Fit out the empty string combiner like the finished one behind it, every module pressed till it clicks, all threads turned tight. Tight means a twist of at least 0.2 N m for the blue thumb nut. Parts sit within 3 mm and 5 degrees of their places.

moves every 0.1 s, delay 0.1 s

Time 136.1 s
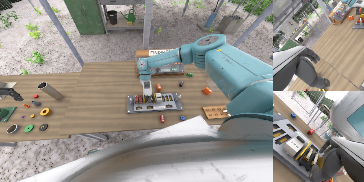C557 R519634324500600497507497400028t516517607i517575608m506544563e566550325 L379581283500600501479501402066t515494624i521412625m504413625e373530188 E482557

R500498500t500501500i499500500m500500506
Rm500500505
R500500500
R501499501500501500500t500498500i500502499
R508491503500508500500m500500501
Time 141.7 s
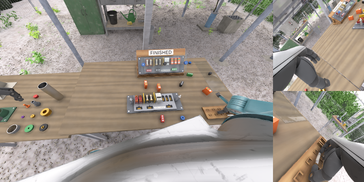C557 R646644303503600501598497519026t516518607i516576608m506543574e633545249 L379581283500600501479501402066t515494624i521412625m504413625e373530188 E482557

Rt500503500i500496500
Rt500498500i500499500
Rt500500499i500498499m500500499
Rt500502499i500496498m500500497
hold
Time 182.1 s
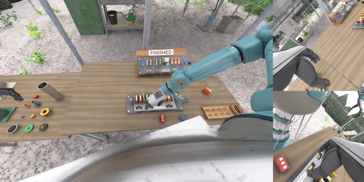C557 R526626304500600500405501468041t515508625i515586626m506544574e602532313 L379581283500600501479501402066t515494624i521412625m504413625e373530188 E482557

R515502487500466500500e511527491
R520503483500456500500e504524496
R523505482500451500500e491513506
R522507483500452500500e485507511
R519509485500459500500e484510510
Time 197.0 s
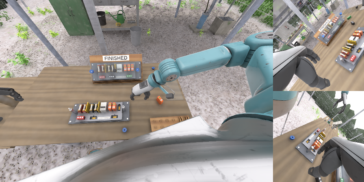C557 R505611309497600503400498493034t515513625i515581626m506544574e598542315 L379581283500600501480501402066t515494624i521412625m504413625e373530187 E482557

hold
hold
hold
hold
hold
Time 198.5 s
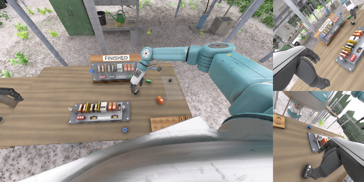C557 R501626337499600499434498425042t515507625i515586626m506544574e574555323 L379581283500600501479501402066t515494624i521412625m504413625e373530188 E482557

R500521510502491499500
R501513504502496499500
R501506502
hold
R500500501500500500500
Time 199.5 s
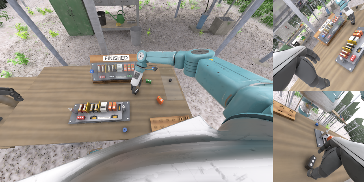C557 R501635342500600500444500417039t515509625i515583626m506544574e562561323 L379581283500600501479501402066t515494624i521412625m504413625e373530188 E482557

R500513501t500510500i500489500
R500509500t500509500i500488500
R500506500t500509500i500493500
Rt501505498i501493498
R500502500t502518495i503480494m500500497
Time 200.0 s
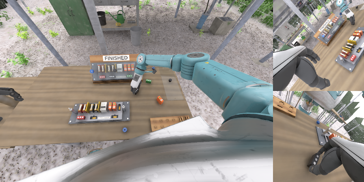C557 R500640342500600500444500417023t515519625i515572626m507544574e559564322 L379581283500600501479501402066t515494624i521412625m504413625e373530188 E482557

Rt503530490i505468488
Rt503534489i505467487m500500497
R501500500t503535488i505466486m500500497
R500494500t503534489m500500497
R499486500m500500497e505489503
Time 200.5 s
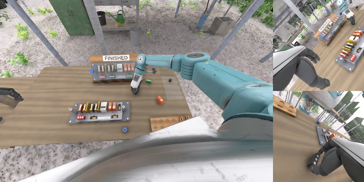C557 R501640341500600500444500417022t515520624i515570625m507544570e559564321 L379581283500600501479501402066t515494624i521412625m504413625e373530188 E482557

R497471499500502500500m500500497e511481506
R495460496500504500500e517477506
R487452490500507500500m500500497e517476506
R477451483500510500500e511476505
R466460475500513500500e503480504
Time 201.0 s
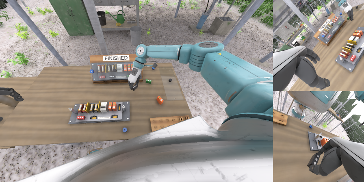C557 R496621339500600500437500422022t515520624i514570625m507544565e565555324 L379581283500600501479501402066t515494624i521412625m504413625e373530188 E482557

R457472470500516501500m500501498e494485504
R453485466499518501500e485490504
R451493464499518500500
R450497463499519500500
R449499463500519501500
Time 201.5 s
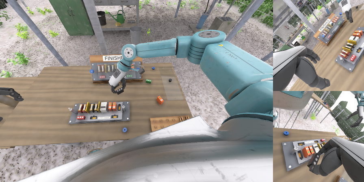C557 R473611322500600500417501444022t515520624i514570625m507545563e561547326 L379581283500600501479501402066t515494624i521412625m504413625e373530188 E482557

R449501464500519501500e460486499
R450502464500519501500e452482495
R450506465500519500500
R452512465500518500500
R457526469500517501500e455518483
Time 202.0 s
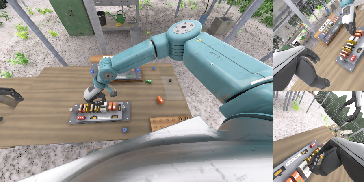C557 R447613302501600500403501475022t515520624i514570625m507545563e538540324 L379581283500600501479501402066t515494624i521412625m504413625e373530188 E482557

R463537475500514501500e467544480
R476542484500510501500e484556481
R488539493500507500500e495552482
R496530499501504500500t502534488e501537487
R499519501e502522492
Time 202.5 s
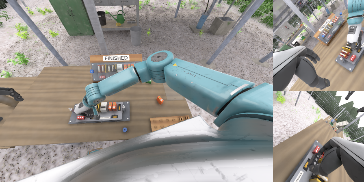C557 R433630292500600499400500494022t515520624i514570625m507545563e524559314 L379581283500600501479501402066t515494624i521412625m504413625e373530188 E482557

R500509501
hold
hold
hold
R501501500499500500500
R502502500e504507499
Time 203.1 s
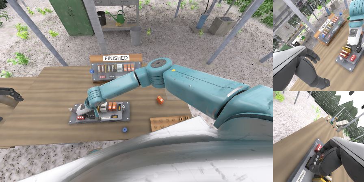C557 R433634293500600500400500494022t515520624i514570625m507545563e524565312 L379581283500600501479501402066t515494624i521412625m504413625e373530188 E482557

R502505500499500500500e504511497
R501507500e502511495
R500507500e501510495
R500506500e501509496
R500504500e501506497
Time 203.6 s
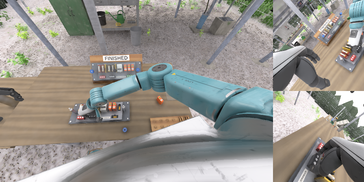C557 R433637292500600499400500494022t515520624i514570625m507545563e526569311 L379581283500600501479501402066t515494624i521412625m504413625e373530188 E482557

hold
R500500500
hold
Rt503540485i507460482
R500503500t506553473i511449469
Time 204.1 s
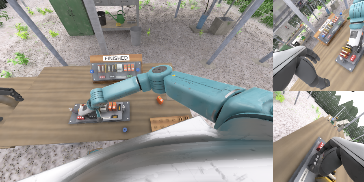C557 R433637293500600499400500494022t515520624i514570625m507545563e526571310 L379581283500600501479501402066t515494624i521412625m504413625e373530188 E482557

R500505500t506554471i510448467e501508496
R500507500t507555470i510445465e501511495
R500509500i511445465e501511494
R499511500e500511493
R499513500e500511492
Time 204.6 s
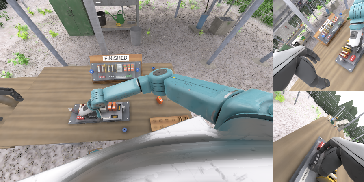C557 R433638293499600499400499494020t514523623i515572624m507545563e526574309 L379581283500600501479501402066t515494624i521412625m504413625e372530188 E482557

R499513500e499509494
Re499507495
hold
hold
R498506500t504531490i505468490e500507496
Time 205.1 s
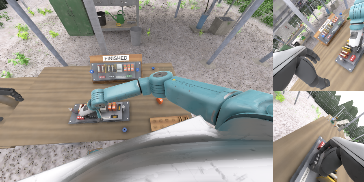C557 R433639293500600499400499494020t514523623i515572624m507545563e526576308 L379581283500600501479501402066t515494624i521412625m504413625e372530188 E482557

R498501500t501500500i500499500e502509495
R498501500t500499500i500501500e502507496
R500500500t499500499i499503499e501503498
R500494500t499501499i499503500
R501486500500499500500t500500499i500503500
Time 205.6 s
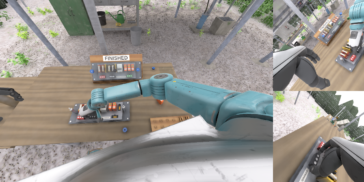C557 R434638293500600499400500494025t514519623i515574624m507545563e528578306 L379581283500600501479501402066t515494624i521412625m504413625e373530188 E482557

R509473503500494500500t500490500i500509501m500499504
R521464506500487500500t501485501i500514501m500499506
R539468511500478500500t501488501i500512501m500500506
R554478514500471500500i500505500m500500506
R561487517500468500500t500499500i501500500m500500505
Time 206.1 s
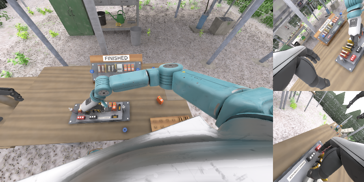C557 R445624296500600500404500471045t515506624i515589625m507544569e536571314 L379581283500600501479501402066t515494624i521412625m504413625e373530188 E482557

R563494517500466499500i500499500m500499504
R564499517499465499500i500499500
R565500517499465499500
R565501517499465500500
R565501517500465500500
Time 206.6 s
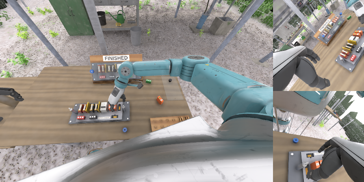C557 R479622305500600500438500421045t515506624i515588625m507543574e559566321 L379581283500600501479501402066t515494624i521412625m504413625e373530188 E482557

R565501517500466499500e527490501
R564501517500466499500e525487501
R565501517500465499500e524488500
R565501517500465499500e524486500
R565503517500465499500e524486498
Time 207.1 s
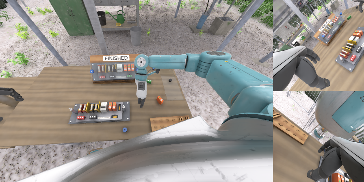C557 R512622314499600500496500400045t515506624i515588625m507543574e575561321 L379581283500600501479501402066t515494624i521412625m504413625e373529188 E482557

R563506517499466499500e523489496
R554510514499471499500e520494495
R543514511500477499500e515498495
R527515507501485499500
R514514504500492499500
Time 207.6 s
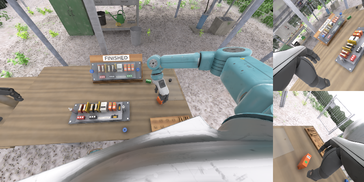C557 R539626321499600500545500411045t515506624i515588625m507543574e586556318 L379581283500600501479501402066t515494624i521412625m504413625e373530188 E482557

R505509501500497499500
hold
hold
R500500500
R500501501t500504500i500497500
R500507501t500509500i500491500
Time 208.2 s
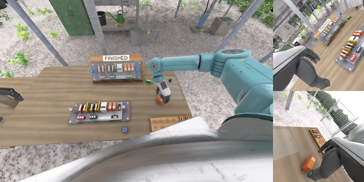C557 R542629322500600500549500413044t515506624i515588625m507543574e587557318 L379581283500600501479501402066t515494624i521412625m504413625e373530188 E482557

R500513501t500513500i500488500
R500515501t500512500i500488500
R500514500t500510500i500488500
R500510500t500504500i500499500
R500507500t501509499i501489498m500500499
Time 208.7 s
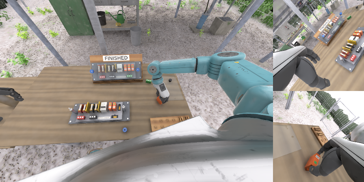C557 R542635322500600500549500413025t515518624i515574626m507543574e585560318 L379581283500600501479501402066t515494624i521412625m504413625e373530188 E482557

Rt502522495i503476493m500500497
Rt503532490i505466488
Rm500500497
Rt503534489i505465487m500500497
R500500500m500500497
R500495500t504533489m500500497
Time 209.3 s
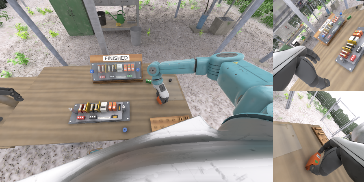C557 R542636322500600500549500413023t514520624i520573625m507543570e585561318 L379581283500600501479501402066t515494624i521412625m504413625e373530188 E482557

R500486500t509533489i492466486m500500497
R498472500500501500500t514532489i489467486m500500497
R495459499500502500500t516533489m500500497
R489449498500503500500i500466487m500501498e503478505
R482445497500504500500e496471509
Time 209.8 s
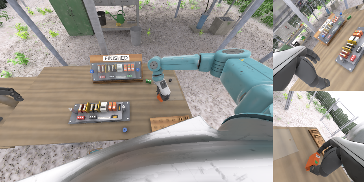C557 R541625322500600500548500412023t516519624i519572625m507543565e587556318 L379581283500600501479501402066t515494624i521412625m504413625e373530188 E482557

R471449495500506500500e485471512
R461457493500507499500t501536488i503467488m500501499e474479513
R451470491499509500500e466490512
R444483490499510500500e458497511
R441493489500510500500t499535488e455502508
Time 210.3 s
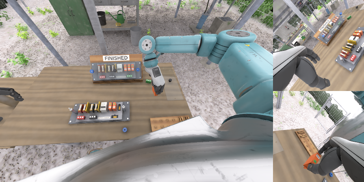C557 R524601319500600500538500407024t522519624i514572625m507545563e578545324 L379581283500600501479501402066t515494624i521412625m504413625e373530188 E482557

R440498489500511500500e452503505
R439503489500511501500t498535488e451503502
R440507489500510501500
R444517490500510501500
R449528491500510501500t498534489
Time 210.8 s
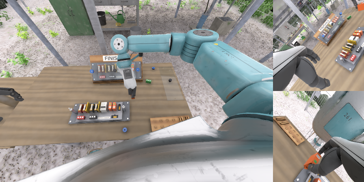C557 R492600313501600500519500402024t520519624i514572625m507545563e551546326 L379581283500600501479501402066t515494624i521412625m504413625e373530188 E482557

R460542493501508501500
R471550495501506501500
R484550497
R493543499500502501500
R498530500
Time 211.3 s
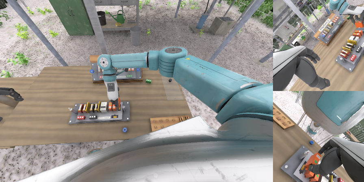C557 R473621309500600500507500400024t518520624i514572625m507545563e534559319 L379581283500600501479501402066t515494624i521412625m504413625e373530188 E482557

R500518501501501500500
R501508501
Rt500534489
R500500500
hold
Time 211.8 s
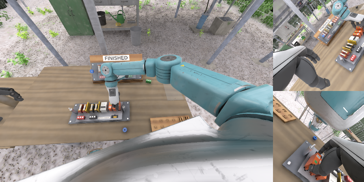C557 R472630309500600500505500400024t517520624i514573625m507545563e532563317 L379581283500600501479501402066t515494624i521412625m504413625e373530188 E482557

hold
R500500500
R500500500500499501500
R501501500500496503500t501534489i506465487
R501502500500496504500
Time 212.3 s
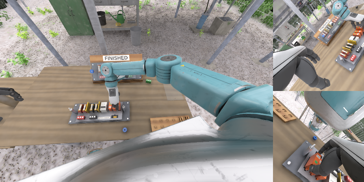C557 R472630309500600500506500400024t516520624i514573625m507545563e532563317 L379581283500600501479501402066t515494624i521412625m504413625e373530188 E482557

R501504500
R500506500
R500506500
R500505500
hold
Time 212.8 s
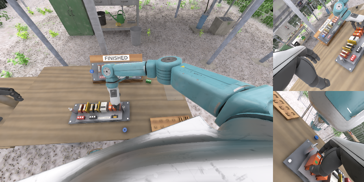C557 R472632309496600500509500400024t515520624i514573625m507545563e533565316 L379581283500600501479501402066t515494624i521412625m504413625e373530188 E482557

hold
Rt500534489
hold
R500503500t504548478i509453476
R500505500t505554472i510448469
R500508500t506557469i511445466
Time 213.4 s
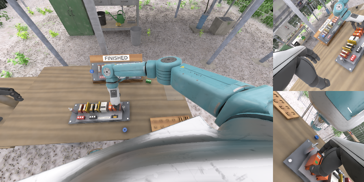C557 R472633309496600500509500400024t515520624i514573625m507545563e532565316 L379581283500600501479501402066t515494624i521412625m504413625e373530188 E482557

R500510500t506555470
R501512498t506552472i511441465
R501513497t506549474
R500512496t508550472i511440468
R500512496
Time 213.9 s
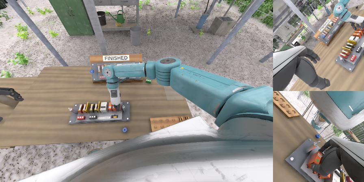C557 R472635310496600501508501400021t515525623i514578624m507545563e532566316 L379581283500600501479501402066t515494624i521412625m504413625e373530188 E482557

hold
hold
R500506495t503529490i505466491
R500501495t499500500i500499500
R501500496t499500500i500502500e500497501
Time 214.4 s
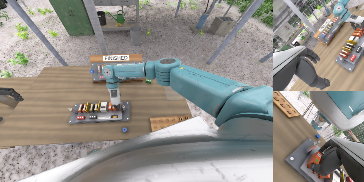C557 R472634310496600500509501400022t516523623i515576624m507545563e532566315 L379581283500600501479501402066t515494624i521412625m504413625e373530188 E482557

R501500498t499501499e499496501
R500495498t500502499i500503500e500496502
R500486499t500501499i499503500
R502470502500504500500t501493500i500506501m500499504
R507458507500510500500t500491501i500504501m500500506
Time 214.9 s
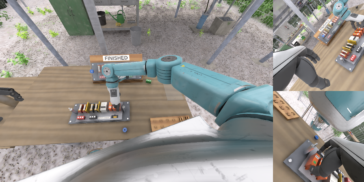C557 R472630309496600500509500400028t515519623i514581624m507545563e533564317 L379581283500600501479501402066t515494624i521412625m504413625e373530188 E482557

R518455518499520500500t500493501i501501501m500500506
R528459530499529499500t500498501i501498501m500500506e552479517
R536471539499536499500m500499505e561483512
R540483543499540499500i500498500e564489504
R543493546499542499500m499500502e563494497
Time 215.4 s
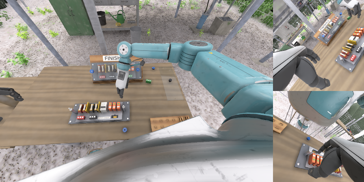C557 R485611323497600501461500408036t515512624i515582626m507544573e555554324 L379581283500600501479501402066t515494624i521412625m504413625e373530188 E482557

R544498547499543499500e558495492
R544501547499543500500m500500501e553496488
R543502547499543500500e547495486
R543506546499543500500
R542513545499542499500
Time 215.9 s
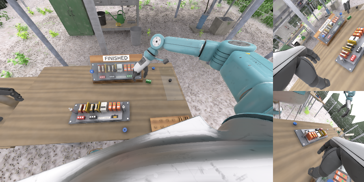C557 R508610348499600500407499463035t515512624i515581625m506544574e585551320 L379581283500600501479501402066t515494624i521412625m504413625e373530188 E482557

R537526540500538500500
R531538533500532500500
R521543522500522500500
R511540512500514500500e496513499
R503531505500508500500
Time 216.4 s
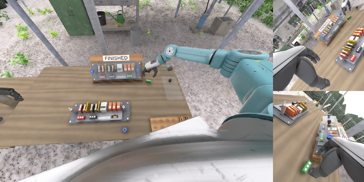C557 R524627365499600499402499519035t515512624i515581625m506544574e595556314 L379581283500600501479501402066t515494624i521412625m504413625e373530188 E482557

R501520502501504499500
R500511500
hold
hold
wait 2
R500506500t500502500i500498500
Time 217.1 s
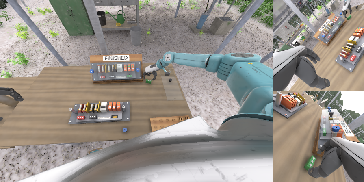C557 R525634366500600500403500525035t515512624i515581625m506544574e593559314 L379581283500600501479501402066t515494624i521412625m504413625e373530188 E482557

R500511499500501500500t500508500i500492500m500500499
R500514499t500502500i500499500m499500500
R500512500i500501500
R500509500
R500505500
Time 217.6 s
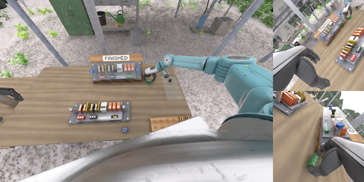C557 R525639366500600500403500526030t515516624i515578625m506544574e592561314 L379581283500600501479501402066t515494624i521412625m504413625e373530188 E482557

Rm501500500
hold
R500500500
hold
Rt500503500i500497500
Rt500508500i500492500
Rt500512500i500488500
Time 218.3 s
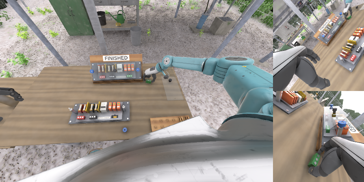C557 R525640366500600500403500526029t515516624i515577625m506544574e591562314 L379581283500600501479501402066t515494624i521412625m504413625e373530188 E482557

Rt500508500i500492500
Rt501508498i501492498m500500499
Rt502521494i503479494m500500497
Rt503533488i505468488
Rt503533489m500500497
R500499500t503534488i504466487m500500497
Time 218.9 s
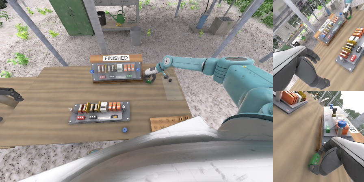C557 R525640366500600500403500526021t515522624i516572625m507544572e591562314 L379581283500600501479501402066t515494624i521412625m504413625e373530188 E482557

R500493500i502465487m500500497
R500485500m500500497
R498470498500499500500
R494457493m500500497
R487449484500498500500e513473501
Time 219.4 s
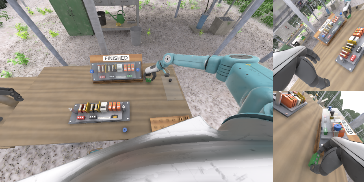C557 R525634366500600500403500525021t515522624i518572626m507544567e594559314 L379581283500600501479501402066t515494624i521412625m504413625e373530188 E482557

R478450473499496500500t505534488m500500497e510474501
R469462462499495500500e504481502
R463476455499494500500e497489504
R459488450500494500500m500501499e490495507
R457495448500494500500e483500510
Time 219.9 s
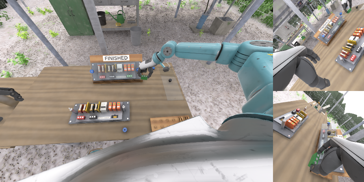C557 R512612350500600500402500518021t515522624i518572626m507544564e597548315 L379581283500600501479501402066t515494624i521412625m504413625e373530188 E482557

R457498448499494501500e478504511
R457500448499494501500
R457500448499494500500
R458501448499494500500
R458504449500494500500t506534488
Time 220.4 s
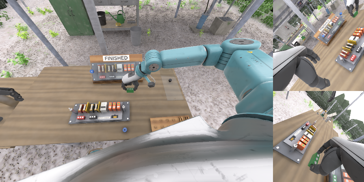C557 R489611323500600500400500507021t515522624i518572626m507545563e584550321 L379581283500600501479501402066t515494624i521412625m504413625e373530188 E482557

R459510450500494501500
R462523454500494501500e455524501
R468536461500495500500
R479542474500497500500
R490540487500498501500
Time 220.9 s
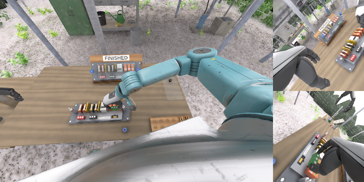C557 R469620298500600500400500496021t517522624i518572626m507545563e561562322 L379581283500600501479501402066t515494624i521412625m504413625e373530188 E482557

R497530495
R499518499
R500509500
R500503500
hold
